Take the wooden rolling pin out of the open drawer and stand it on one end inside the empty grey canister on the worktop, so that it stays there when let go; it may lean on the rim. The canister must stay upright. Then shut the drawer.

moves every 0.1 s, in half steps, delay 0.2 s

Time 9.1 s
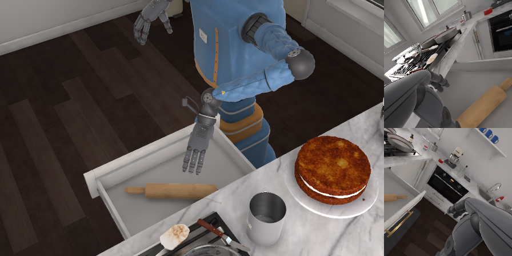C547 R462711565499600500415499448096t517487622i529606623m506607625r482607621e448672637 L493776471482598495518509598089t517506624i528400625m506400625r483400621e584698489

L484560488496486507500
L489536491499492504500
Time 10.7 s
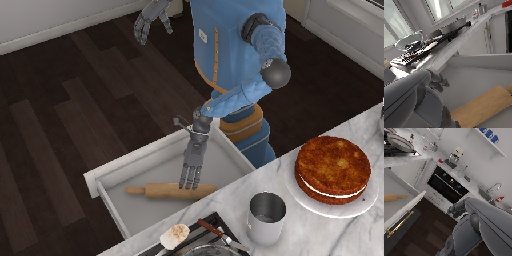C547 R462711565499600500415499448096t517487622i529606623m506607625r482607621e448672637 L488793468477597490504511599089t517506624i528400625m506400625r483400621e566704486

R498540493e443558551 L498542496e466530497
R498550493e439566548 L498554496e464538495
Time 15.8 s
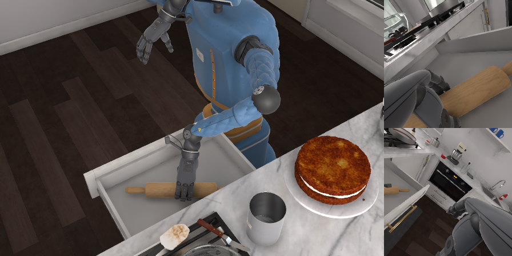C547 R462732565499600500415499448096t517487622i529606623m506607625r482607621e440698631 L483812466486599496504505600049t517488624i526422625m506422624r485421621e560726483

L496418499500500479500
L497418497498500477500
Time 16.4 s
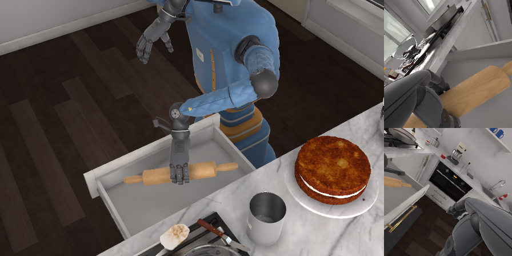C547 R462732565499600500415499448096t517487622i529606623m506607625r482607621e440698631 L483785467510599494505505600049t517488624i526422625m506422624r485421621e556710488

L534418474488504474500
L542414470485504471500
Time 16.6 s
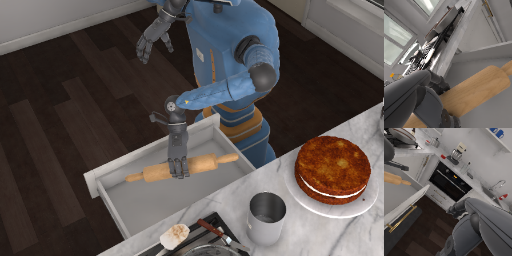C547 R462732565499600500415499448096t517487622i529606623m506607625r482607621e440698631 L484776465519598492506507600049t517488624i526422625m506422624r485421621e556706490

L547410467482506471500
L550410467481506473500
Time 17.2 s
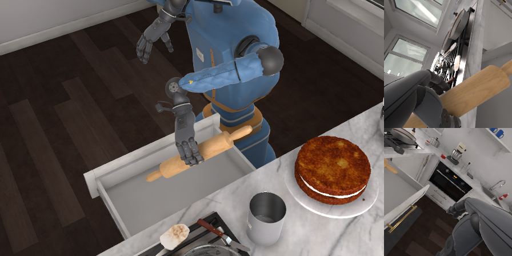C547 R462732565499600500415499448096t517487622i529606623m506607625r482607621e440698631 L499748455547584473517521596049t518488624i526422625m506422624r485422621e564696495

L556414466481506470500
L557414465481508470500
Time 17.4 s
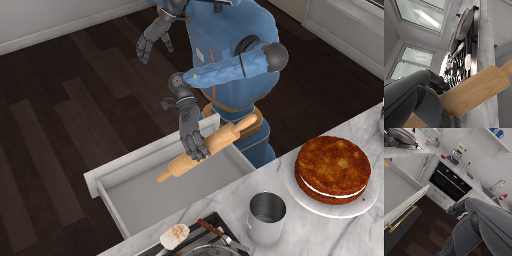C547 R462732565499600500415499448096t517487622i529606623m506607625r482607621e440698631 L505738452555576466523526594049t518488624i526422625m506422624r485422621e567693497

L558414463481508470500
L564418463482506469500
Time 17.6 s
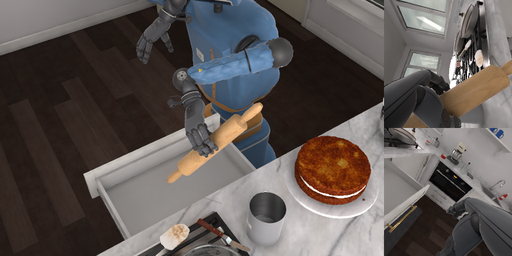C547 R462732565499600500415499448096t517487622i529606623m506607625r482607621e440698631 L511729448562567459529529591049t518488624i526422625m506422624r485422621e571691499

L565422462482506469500
L567428460482506469500
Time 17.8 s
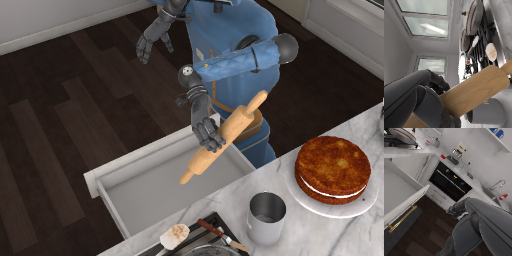C547 R462732565499600500415499448096t517487622i529606623m506607625r482607621e440698631 L518719444568556453535532588049t518488624i526422625m506422624r485422621e576690501

L570432460482506466500
L572438457483506464500e524482527
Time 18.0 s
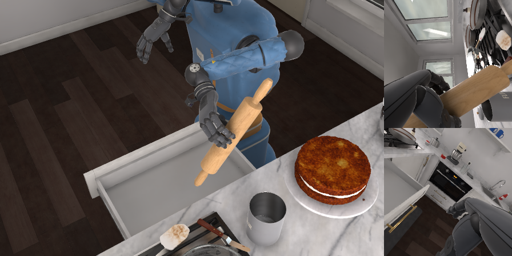C547 R462732565499600500415499448096t517487622i529606623m506607625r482607621e440698631 L525711440573544448541533585049t518488624i526422625m506422624r485422621e580689503

L573444455484506467500e528490522
L575456454487504470500t500468493e526482528
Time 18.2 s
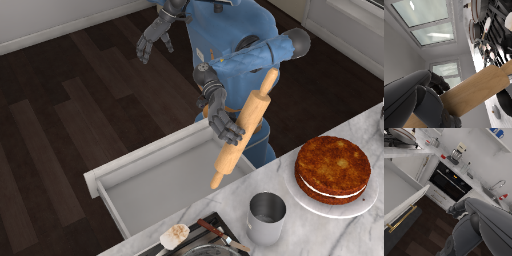C547 R462732565499600500415499448096t517487622i529606623m506607625r482607621e440698631 L532703436577530444547532582049t518488624i526422625m506422624r485422621e586690504

L571462458488504471500e521474534
L557472468488504477500
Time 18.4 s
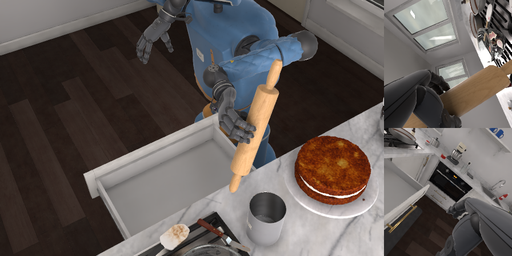C547 R462732565499600500415499448096t517487622i529606623m506607625r482607621e440698631 L540697430578518440553531579049t518488624i526422625m506422624r485422621e592693505

L542482476492502485500
L526492485497500492500
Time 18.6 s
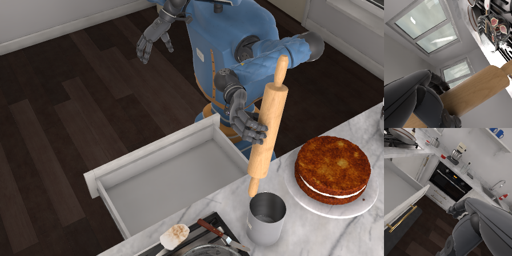C547 R462732565499600500415499448096t517487622i529606623m506607625r482607621e440698631 L545694427579509439557528577049t518488624i526422625m506422624r485422621e594693506

hold
hold
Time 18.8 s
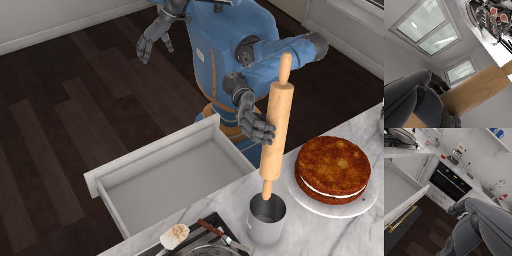C547 R462732565499600500415499448096t517487622i529606623m506607625r482607621e440698631 L549692425578502438559527576049t518488624i526422625m506422624r485422621e597694507

hold
hold
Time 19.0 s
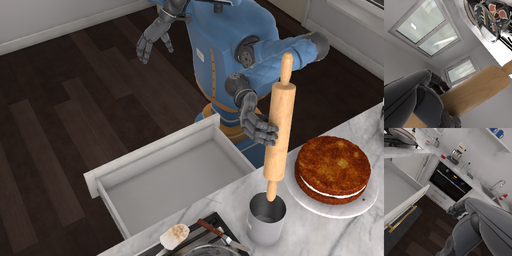C547 R462732565499600500415499448096t517487622i529606623m506607625r482607621e440698631 L550692424579500438560526576049t518488624i526422625m506422624r485422621e598694507

hold
L508496497
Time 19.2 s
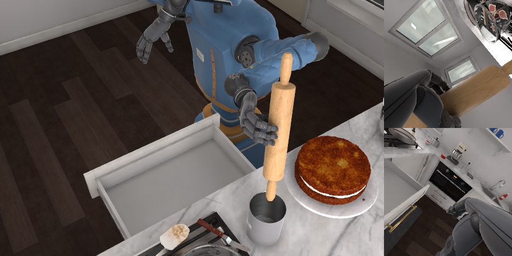C547 R462732565499600500415499448096t517487622i529606623m506607625r482607621e440698631 L550692424579501438560526576049t518488624i526422625m506422624r485422621e598694507

L510494498
L510496498
L510498498
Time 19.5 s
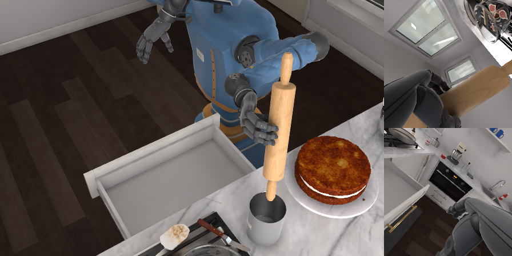C547 R462732565499600500415499448096t517487622i529606623m506607625r482607621e440698631 L550692424579501438560526576049t518488624i526422625m506422624r485422621e598694507

hold
hold
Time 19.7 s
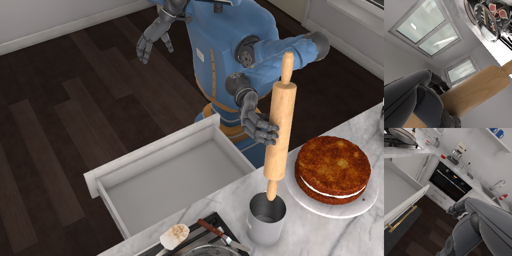C547 R462732565499600500415499448096t517487622i529606623m506607625r482607621e440698631 L551692424579501438560526576049t518488624i526422625m506422624r485422621e598694507

L503512487502500501500
L503530476504500501500t499468493
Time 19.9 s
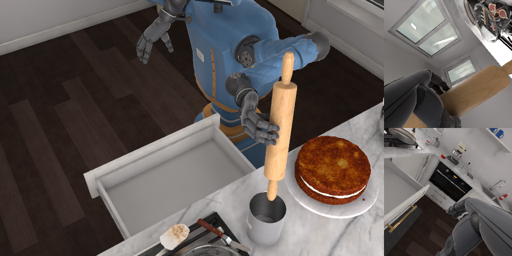C547 R462732565499600500415499448096t517487622i529606623m506607625r482607621e440698631 L551692424578501438560526576049t518488624i526422625m506422624r485422621e598694507

L502550467508500499500
L502560464510502501500
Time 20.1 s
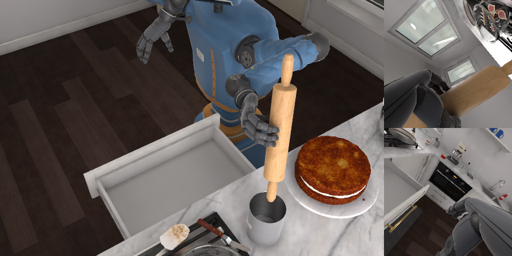C547 R462732566499600500415499448096t517487622i529606623m506607625r482607621e440698631 L550694423578501438560526576049t518488624i526422625m506422624r485422621e598695507

L502566467510502501500
L502570473508500499500e471486493
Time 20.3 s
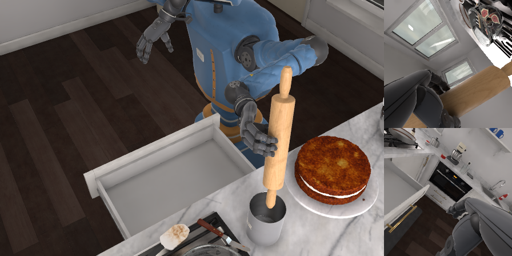C547 R462732565499600500415499448096t517487622i529606623m506607625r482607621e440698631 L550702419578504438560522577049t517488624i526422625m506422624r485422621e597698503

L503574479507500501500e473486495
L503572484507500501500
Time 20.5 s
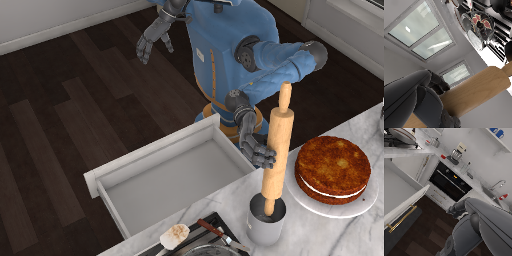C547 R462732565499600500415499448096t517487622i529606623m506607625r482607621e440698631 L550710416578506438560519578049t517488624i526422625m506422624r485422621e595701501

L504566490506500500500
L504556495504500501500
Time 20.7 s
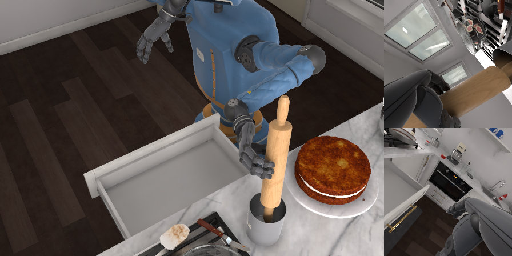C547 R462732565499600500415499448096t517487622i529606623m506607625r482607621e440698631 L550716415578507438560518578049t517488624i526422625m506422624r485422621e595702500

L504544498
L504532501502500501500
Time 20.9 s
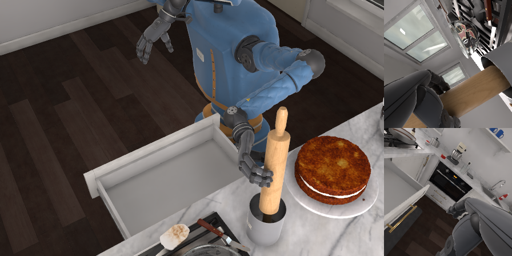C547 R462732565499600500415499448096t517487622i529606623m506607625r482607621e440698631 L549723414578508438560516578049t517488624i526422625m506422624r485422621e594704498

L504526501
L504522501
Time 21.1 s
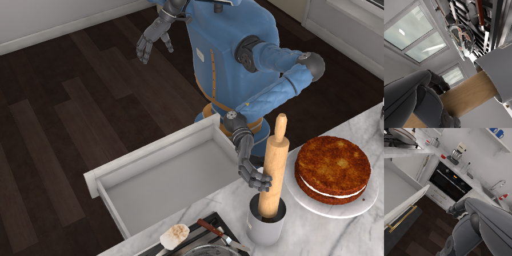C547 R462732565499600500415499448096t517487622i529606623m506607625r482607621e440698631 L549728414578509438560515578049t517488624i526422625m506422624r485422621e594706497

L504516498
L504510498
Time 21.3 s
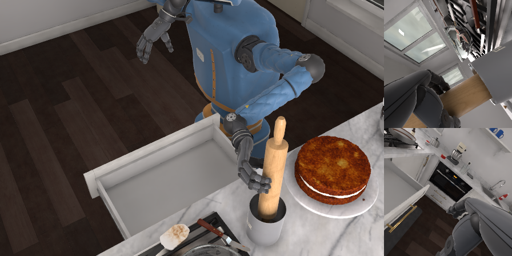C547 R462732565499600500415499448096t517487622i529606623m506607625r482607621e440698631 L549731415578509438561515578049t517488624i526422625m506422624r485422621e594708496

L504504498
hold
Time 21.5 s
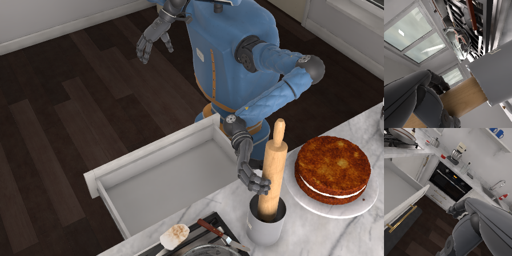C547 R462732565499600500415499448096t517487622i529606623m506607625r482607621e440698631 L549732415578509438561515578049t517488624i526422625m506422624r485422621e594708495

hold
hold
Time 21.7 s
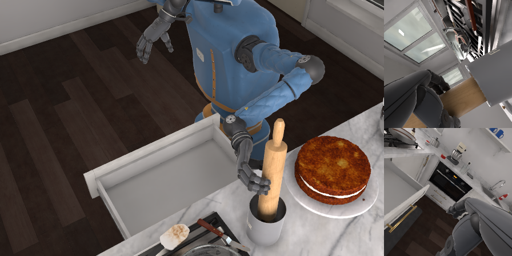C547 R462732565499600500415499448096t517487622i529606623m506607625r482607621e440698631 L549732415578509438560515578049t517488624i526422625m506422624r485422621e594708495

Lt502469493
L505502497t501484498i499509499m500505499r500502500
Lt499500500i500501500m500501500r500501500
Lt500501500i500499500m500499500r500499500
Lt500501500i500498500m500498500r500498500
Lt500501500i500497500m500497500r500497500
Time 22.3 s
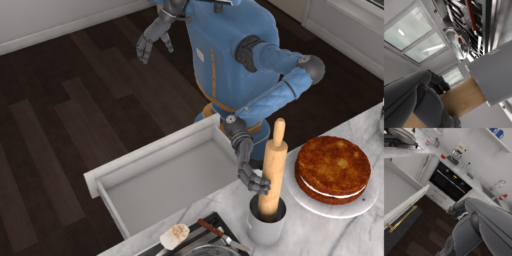C547 R462732565499600500415499448096t517487622i529606623m506607625r482607621e440698631 L550732415578509438560515578051t517489624i526422625m506422624r485422621e594709495

Lt500501500i500497500m500497500r500496500
L504502495t500506500i501492500m500492500r499492500
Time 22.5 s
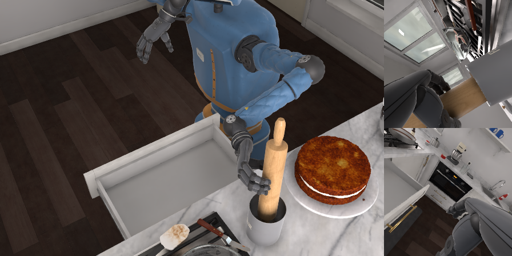C547 R462732565499600500415499448096t517487622i529606623m506607625r482607621e440698631 L550732415578509438560515578054t517491624i527420625m506420625r484420621e594709495

Lt500510500i501488500m500487500r499487500
Li501489500
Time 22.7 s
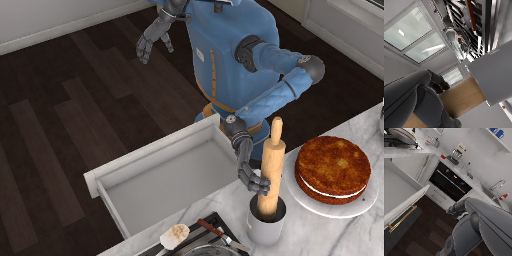C547 R462732565499600500415499448096t517487622i529606623m506607625r482607621e440698631 L550732415578509438560515578056t517491624i527419625m506419625r484419621e594709495

Lt500505500
hold
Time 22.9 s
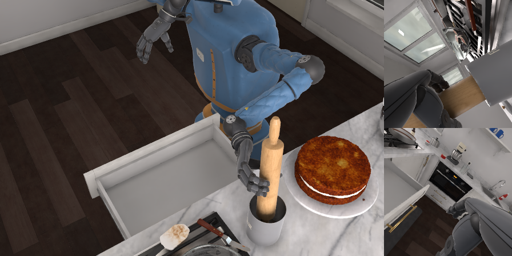C547 R462732565499600500415499448096t517487622i529606623m506607625r482607621e440698631 L549733415578509438560515578071t517498624i527410625m506410625r484410621e594709495

hold
hold
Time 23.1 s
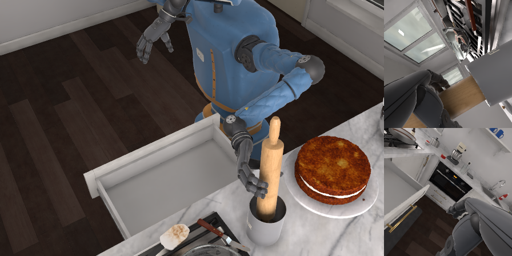C547 R462732565499600500415499448096t517487622i529606623m506607625r482607621e440698631 L549733415578509438560515578078t517501624i528407625m506406625r483406621e594709495

hold
hold
hold
L504502495
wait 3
L488500508t500506500i501494500m500494500r499494500e471460509
L470498522
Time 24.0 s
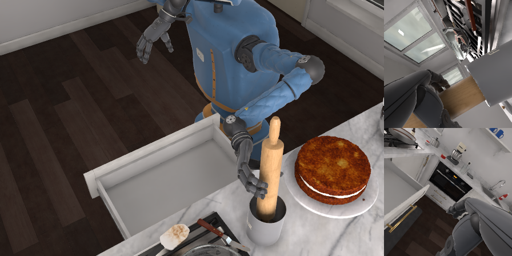C547 R462732565499600500415499448096t517487622i529606623m506607625r482607621e440698631 L549733415578509438560515578078t517501624i528407625m506406625r483406621e594709495

L450496536
L439494548502500501500m500498500
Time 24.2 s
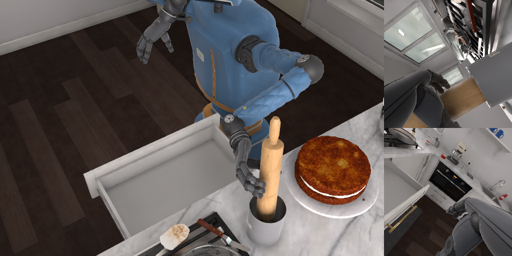C547 R462732565499600500415499448096t517487622i529606623m506607625r482607621e440698631 L546732418578509438560515578087t516506624i528402625m506402625r483402621e592707495

L437498557506504502500
L439502561512508505500e443444514
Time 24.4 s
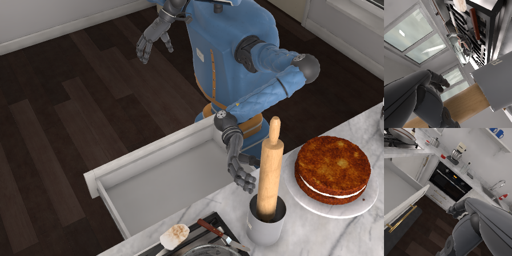C547 R462732565499600500415499448096t517487622i529606623m506607625r482607621e440698631 L539732423578509438561515578090t516507624i528400625m506400625r483400621e588706494

L442510566521512510500e454448516
L447514570525516514500t500498500i500503500m500503500r500503500e464454517
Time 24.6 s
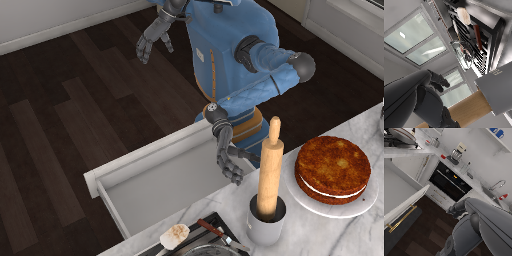C547 R462732565499600500415499448096t517487622i529606623m506607625r482607621e440698631 L532732430576513436563512577090t516507624i528400625m506400625r483400621e585703494

L451518569529520515500t500492500i499508500m500508500r501509500
L452518567529520515500t500489500i499512500m500512500r501512500
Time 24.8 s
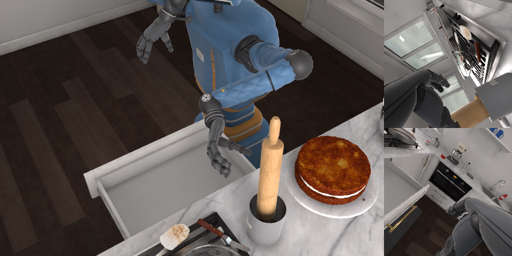C547 R462732566499600500415499448096t517487622i529606623m506607625r482607621e440698631 L525734439571522433567508574089t516506624i528401625m506401625r483401621e584702495

L455518567529518515500t500490500i499511500m500512500r501512500
L455520567529518515500t500490500i499511500m500512500r501512500
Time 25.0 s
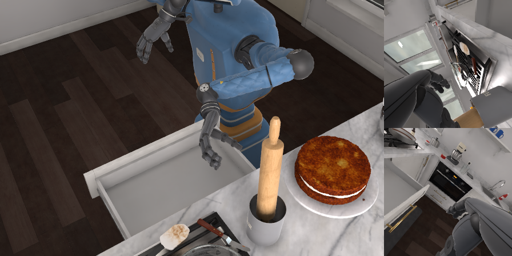C547 R462732565499600500415499448096t517487622i529606623m506607625r482607621e440698631 L520736445566531431571505570080t517502624i528406625m506405625r483406621e585702495

L455520567531518516500t500490500i499511500m500512500r501512500
L453522566532518515500t500490500i499511500m500512500r501512500
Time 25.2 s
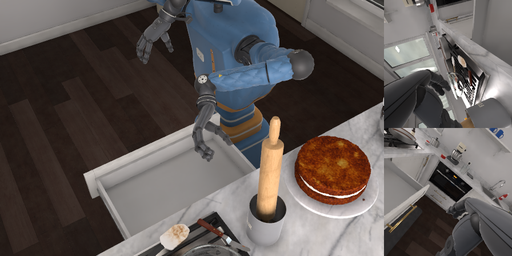C547 R462732565499600500415499448096t517487622i529606623m506607625r482607621e440698631 L512739455557544430577500564063t517495624i527415625m506415625r484415621e585703495

L452524567531518514500t500491500i499512500m500512500r501512500
L449526570529518515500t500491500i499512500m500512500r501512500
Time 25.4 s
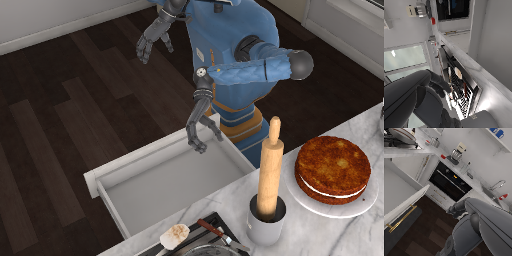C547 R462732565499600500415499448096t517487622i529606623m506607625r482607621e440698631 L508741461551552432581498559053t517490624i527420625m506420625r485421621e585703495

L451528571531516514500t500491500i499506500m500505500r500505500
L451532571531516514500t500490500i499506500m500505500r500505500
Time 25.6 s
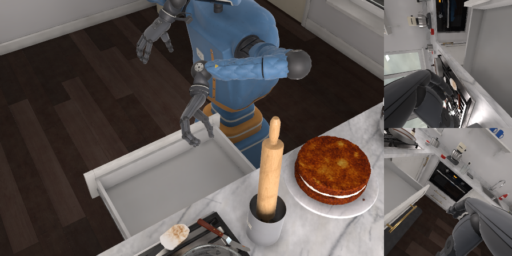C547 R462732565499600500415499448096t517487622i529606623m506607625r482607621e440698631 L501744469544562435585496553040t517484624i526427625m506428625r485428621e583702494

L450536573531518514500t500498499i500503499r500502500
L450538573531518514500t501489497i499509498m500506499
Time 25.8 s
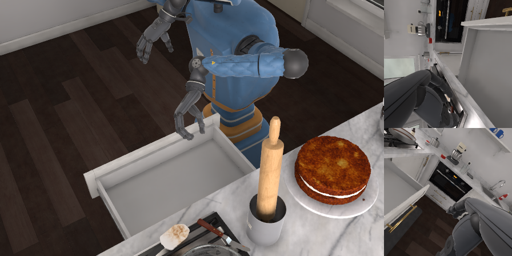C547 R462732565499600500415499448096t517487622i529606623m506607625r482607621e440698631 L495748478537571440588494547031t517479624i525432625m506432625r486432621e580701494

L451542571529516512500t500496500i500501500m500502500
L454548571529516512500t501492499i500503499m500502499
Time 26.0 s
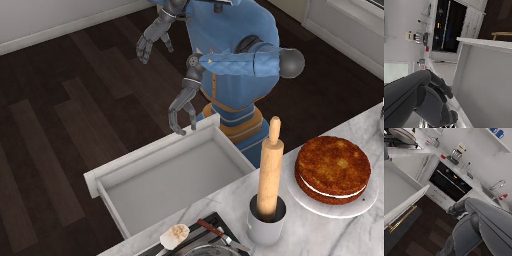C547 R462732565499600500415499448096t517487622i529606623m506607625r482607621e440698631 L488753489528581448592493538023t517475623i525436624m506435625r486434621e576700494

L455554570529516509500t500503501i500497501m500499500e404470512
L458558567527514508500t500501500
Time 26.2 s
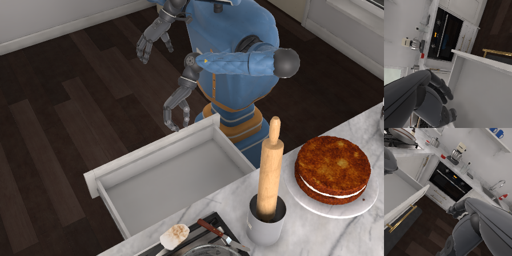C547 R462732565499600500415499448096t517487622i529606623m506607625r482607621e440698631 L483757496523585453594493533018t517471623i525437624m506436624r486435621e574700494

L460566564525514508500
L462572562523514507500
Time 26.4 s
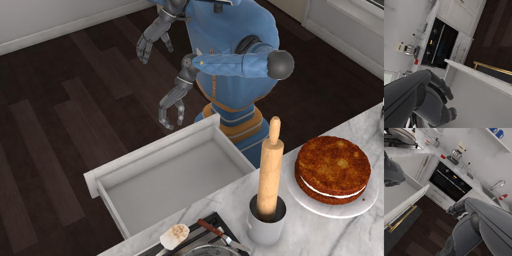C547 R462732565499600500415499448096t517487622i529606623m506607625r482607621e440698631 L477765507518591463596492526019t517472623i525436624m506436624r486435621e567701492

L466578558522512506500
L467582553520510504500e381512508
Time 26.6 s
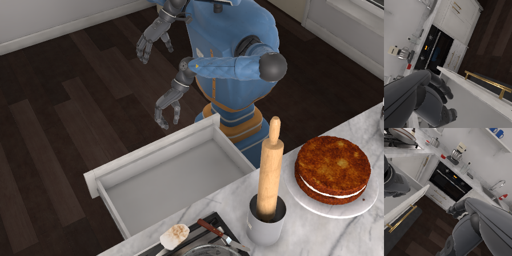C547 R462732565499600500415499448096t517487622i529606623m506607625r482607621e440698631 L473771513515594468597492521020t517472623i525435625m506435624r486435621e564702492

L471588549519510503500e384532502
L472592544517510504500e383534509
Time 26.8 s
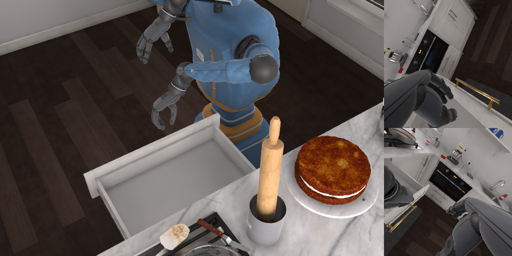C547 R462732566499600500415499448096t517487622i529606623m506607625r482607621e440698630 L469779520512596475598492516020t517472623i525435625m506435624r486435621e557703491

L474596539514510502500e381532518
L477598536513508501500
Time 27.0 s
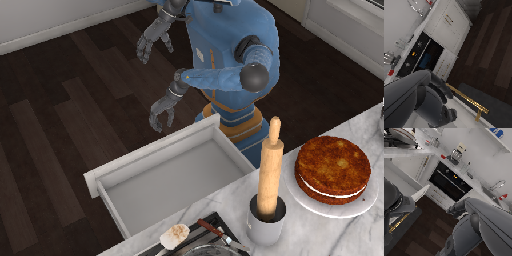C547 R462732565499600500415499448096t517487622i529606623m506607625r482607621e440698630 L465791527510598483599491511020t517472623i525435625m506435624r486435621e547712488

L478598531511506499500
L483592525508506499500
